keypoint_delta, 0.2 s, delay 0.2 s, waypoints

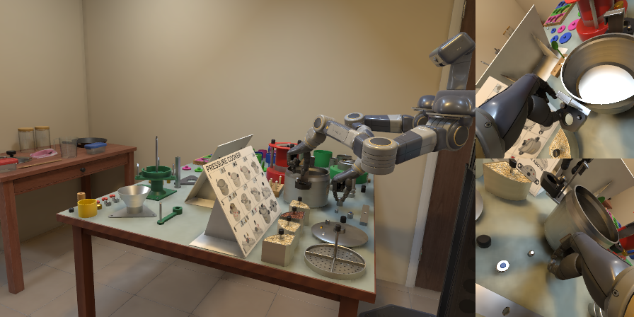R 460 443 1331, 0 100 0, -94 0 34, 1, tips 15 36 124, 15 60 126, 7 44 66, -10 40 58, -21 39 53. L 265 326 1301, 0 100 0, 66 0 -76, 15, tips 15 -25 124, 15 -68 125, 6 -43 74, -10 -40 66, -21 -39 59. Base. Camera 493, 1 21 98, 100 -4 0

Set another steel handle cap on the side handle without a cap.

R499409500497500502506500501t501513496i502486495m500501497r500501499l500501499 L500500500503500497498500503t500500500i500500500m500500500r500500500l500500500 B500499500
